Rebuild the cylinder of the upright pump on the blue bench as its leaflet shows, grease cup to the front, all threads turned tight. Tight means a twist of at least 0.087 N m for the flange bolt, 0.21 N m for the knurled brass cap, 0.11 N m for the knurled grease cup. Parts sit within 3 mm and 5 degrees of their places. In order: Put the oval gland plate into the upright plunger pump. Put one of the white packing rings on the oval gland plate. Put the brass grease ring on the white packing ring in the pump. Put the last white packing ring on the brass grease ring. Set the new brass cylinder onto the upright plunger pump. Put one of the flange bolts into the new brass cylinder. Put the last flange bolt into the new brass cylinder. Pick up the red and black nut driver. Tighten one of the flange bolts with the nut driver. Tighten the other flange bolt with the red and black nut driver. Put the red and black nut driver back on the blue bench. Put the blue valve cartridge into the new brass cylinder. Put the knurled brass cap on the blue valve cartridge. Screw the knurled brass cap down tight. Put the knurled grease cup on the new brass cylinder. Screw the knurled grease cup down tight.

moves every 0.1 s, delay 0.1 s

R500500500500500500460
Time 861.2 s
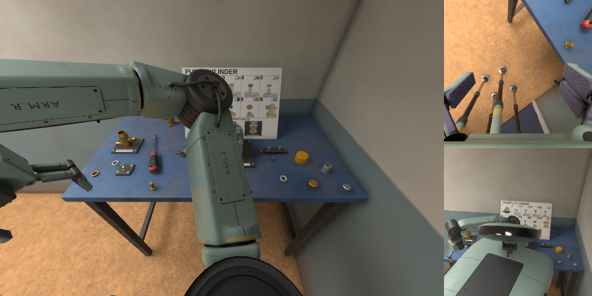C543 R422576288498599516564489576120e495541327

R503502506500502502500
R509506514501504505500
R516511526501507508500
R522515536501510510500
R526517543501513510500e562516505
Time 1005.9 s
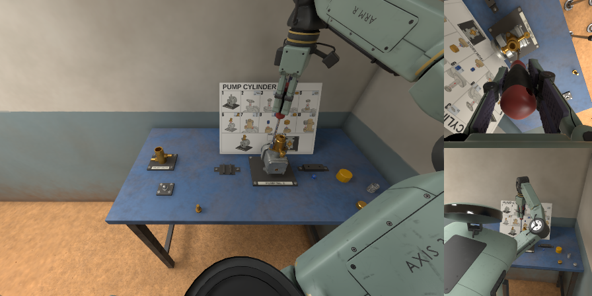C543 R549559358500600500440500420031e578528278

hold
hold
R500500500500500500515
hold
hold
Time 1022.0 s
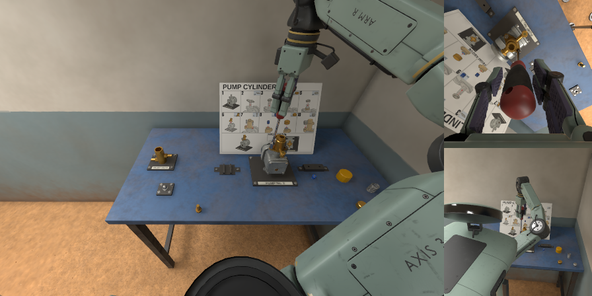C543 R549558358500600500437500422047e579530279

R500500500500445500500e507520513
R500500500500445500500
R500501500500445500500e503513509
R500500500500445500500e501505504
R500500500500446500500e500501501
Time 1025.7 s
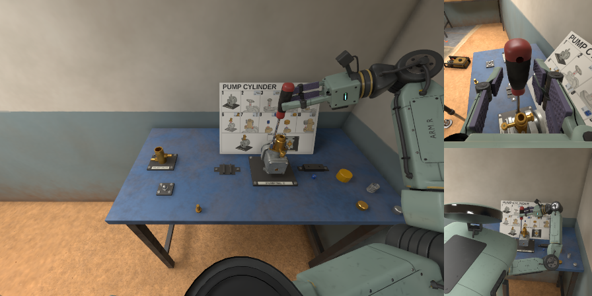C543 R551556357410538522524501597046e598585271

hold
hold
hold
hold
hold
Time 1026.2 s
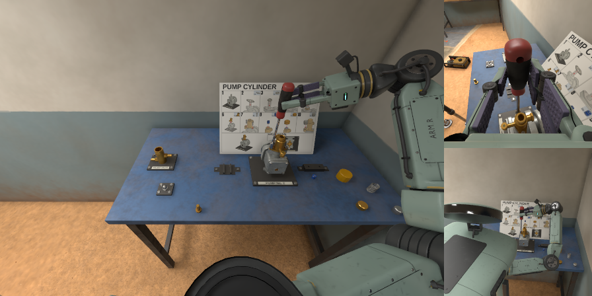C543 R551556357410538522524501597032e598585271

hold
hold
R500489500
R500477500
R499468499
R497468500502499499500
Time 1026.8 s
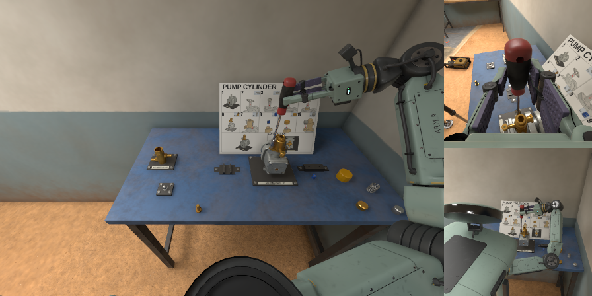C543 R551553357410538522524501597032e597582272

R489479498509497493500
R478494495516494487500
R472506494519492485500
R471514494519490483500
R471520494519489483500
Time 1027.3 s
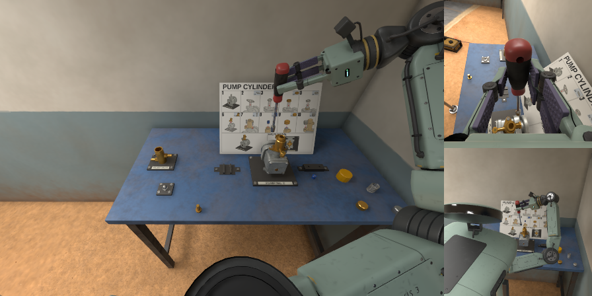C543 R543543355416548524515478596032e597575274

R470523494519488482500
R471526493519487482500
R472528493518487482500
R472530494517486482500
R470533494516485481500
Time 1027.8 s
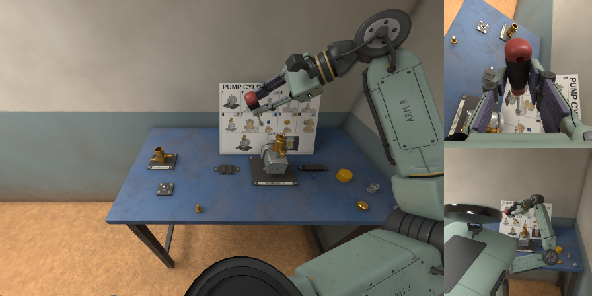C543 R527556352429565527481445581032e596579276

R470535494515484481500
R470535493514484481500
R471536493514483481500
R471537494513482481500
R472536494511482481500
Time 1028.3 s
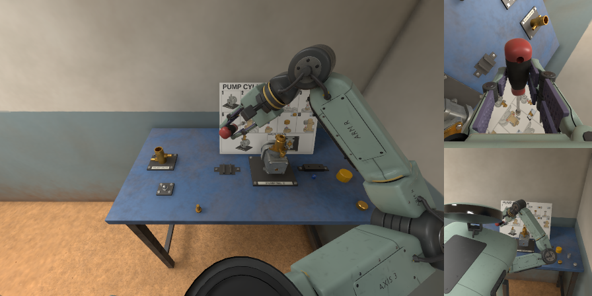C543 R511576348447580529438440551032e594583281

R471537494511482481500e494491515
R471537494510481481500e491489519
R471536494509481481500
R471537494509480480500
R471537494508480480500
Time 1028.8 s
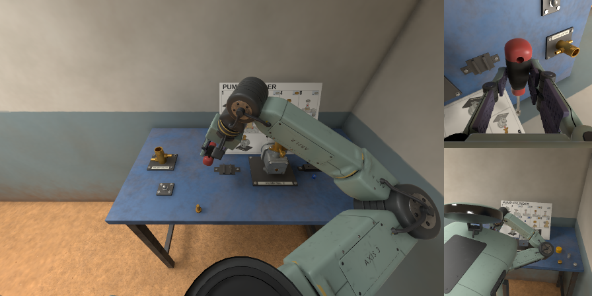C543 R495596345467589531409462514032e589579291

R471536494506480481500
R474533495505482482500
R479527496503485486500
R485518497502489490500
R492509498501494495500
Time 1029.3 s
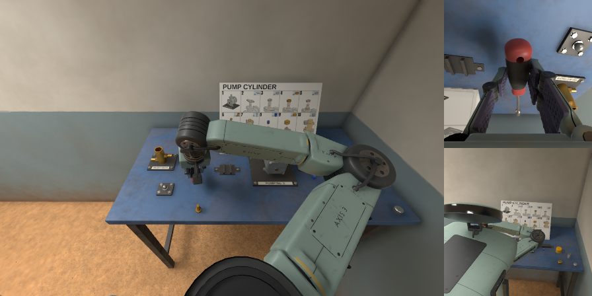C543 R481614343487593533402494479032e576571308

hold
hold
hold
R500509500
R500517500501501500500
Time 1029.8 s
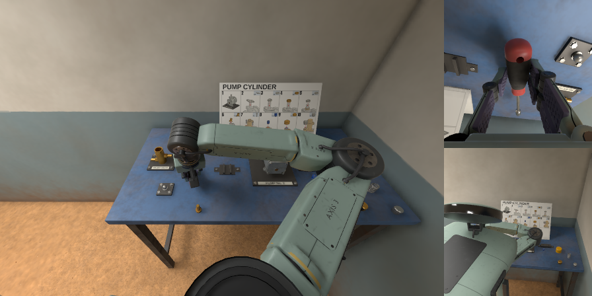C543 R478618342490594533404500472032e573570311

R500519500
R500515500
R500512500e502511500
R501509500
R500505500
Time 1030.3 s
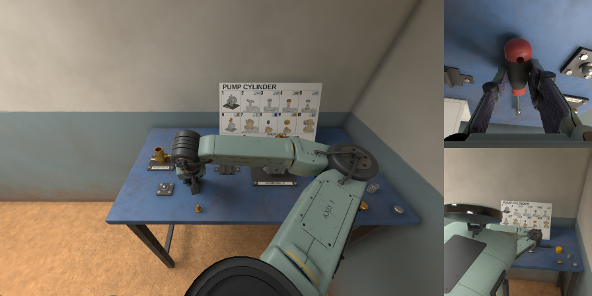C543 R478626342491594534404500473032e574575311

hold
hold
R500501499500500500512
hold
R500500500
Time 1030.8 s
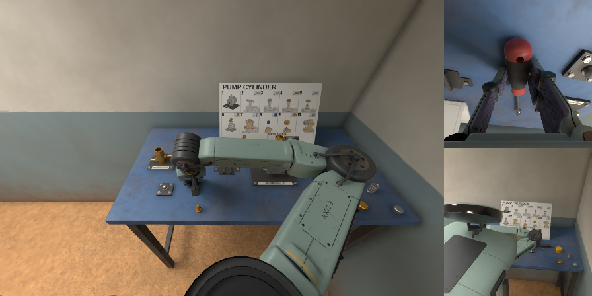C543 R478628342491594534404501473034e574575311

hold
hold
hold
R500488500
R502477499499502501500
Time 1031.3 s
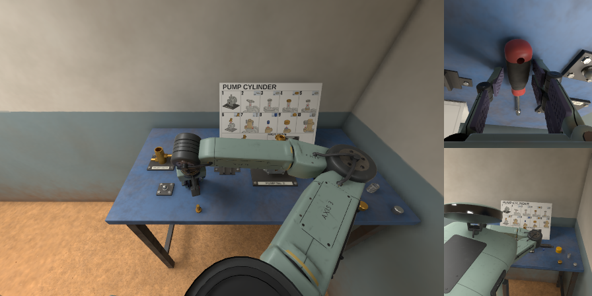C543 R478627342491594534404500473044e574575311

R513475495496511503500
R526479491493522505500
R537487486491532507500
R546494483489540507486
R549498483489544507500
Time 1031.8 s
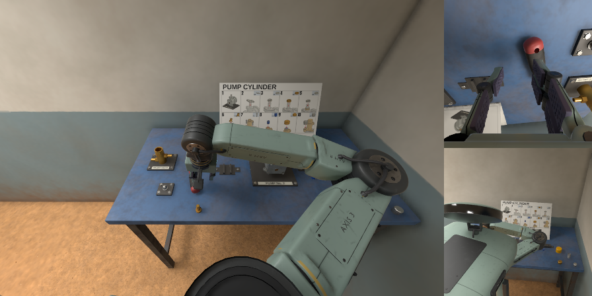C543 R491616337494596526401491511044e580572304

R549499485491545506500
R549499487494545504500e523502458
R549499490496545503500
R549499493499545503500
R549499494501546503500
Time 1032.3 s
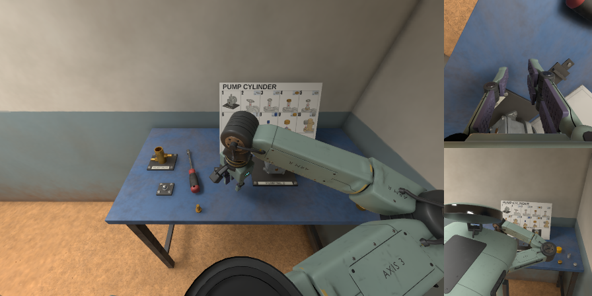C543 R518615330501599517444487582030e594572281

R547499496503546503500
R548499498504546503500
R547500499506545503500
R546500500507544504500e504504462
R546500502508544505500e502508466
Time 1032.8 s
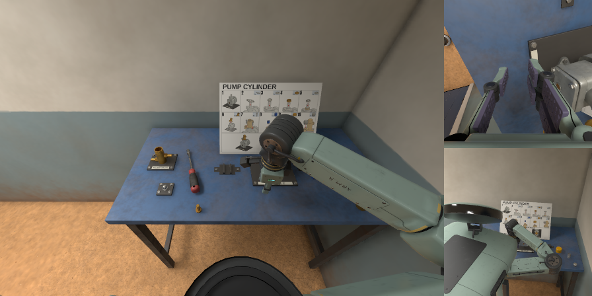C543 R544615329510598520526478594030e600572256

R547500504508545505500e501507471
R546500506509544505500
R544501508510543506500
R545502511510544507500
R546502514510544507500
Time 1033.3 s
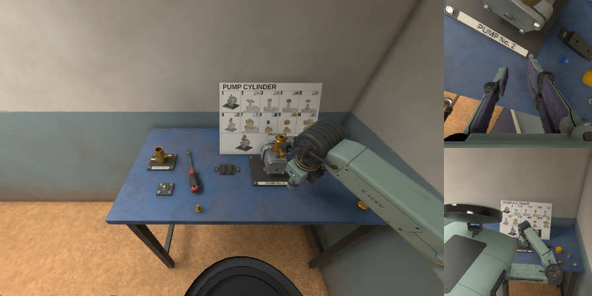C543 R569616332517596524589475538030e601576241

R544502517511542507500
R541502518511540507500e501511503
R533502517509533506500
R523502513506523504500
R511501508504512502500
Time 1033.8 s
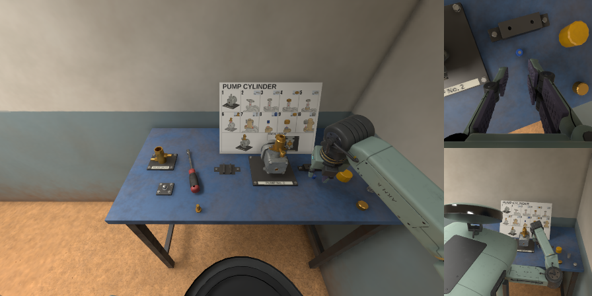C543 R590616341522594526593487467030e601580240

R503500503502504500500
hold
hold
R503506507492500507500
R505511513484500513500
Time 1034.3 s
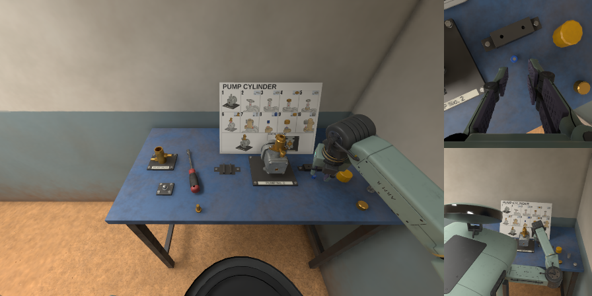C543 R592617343522594526591490460030e601581241

R504515515482500515500
R504517513484500514500
R503516509490500509500
R501515504496500503500
R500508501
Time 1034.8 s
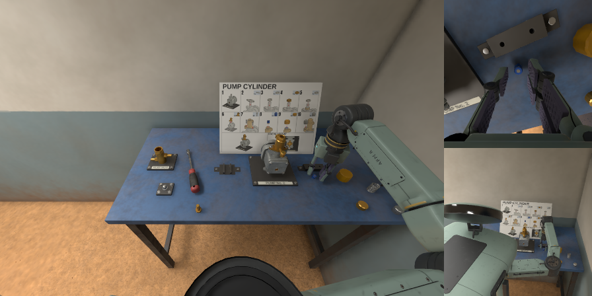C543 R594624349500600500592500461030e600580260

R500503500
hold
hold
R501500500500500500479
hold
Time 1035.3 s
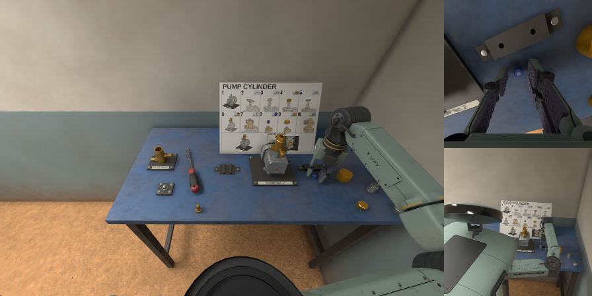C543 R594627349500600500592500461030e600581260

R500500500
hold
hold
hold
hold
R500500500500500500496
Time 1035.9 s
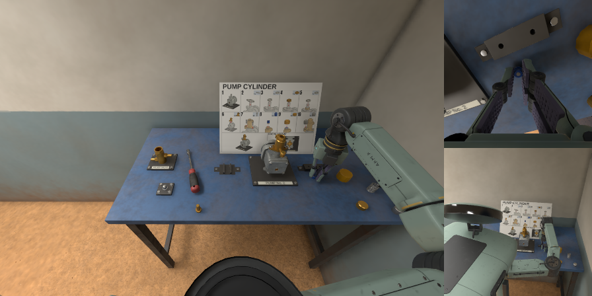C543 R595627349500600500592500461012e600581260

hold
hold
hold
hold
R499489500501500500500
R497477501503500498500e500475496
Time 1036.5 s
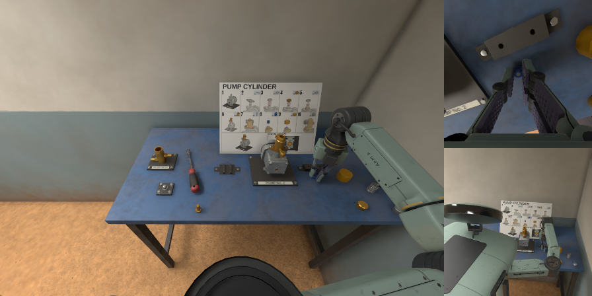C543 R594626349500600500592500461012e600581260

R491465504509500493500e501472487
R484457506515500489500e501479482
R478453508517500490500e500481484
R474451509515499492500e498479492
R473450509510499495500e496476504
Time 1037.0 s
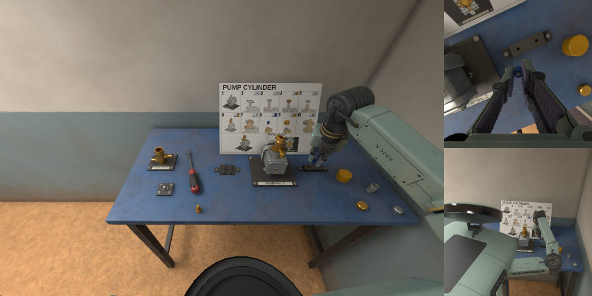C543 R587605352515596522592495460011e600570254

R471451509505500498500e494474514
R467453509500500502500
R464458509495500505500
R461468508488500508500
R459479506483499510500e480472542
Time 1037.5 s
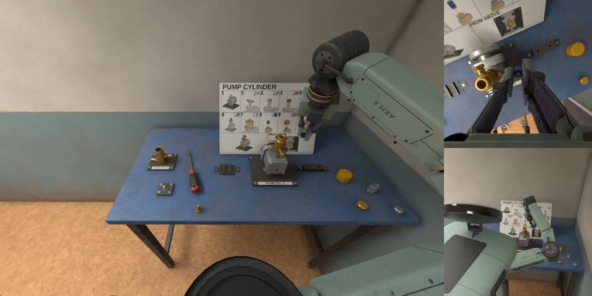C543 R569580356513596523592497461011e596555263

R467491504483500510500e480475533
R476497502485500508500e484484525
R488500501492500505500
hold
hold
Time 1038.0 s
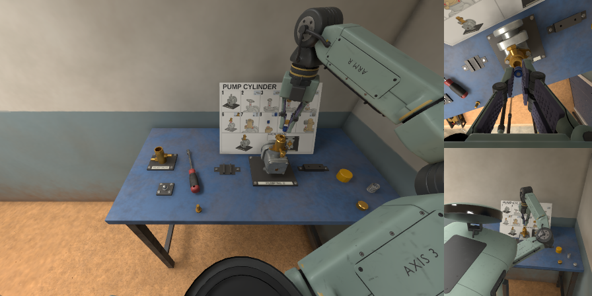C543 R555576358500600500592500461011e587545279

R500500500
R499501500
R499508500
R499515500
R499514501
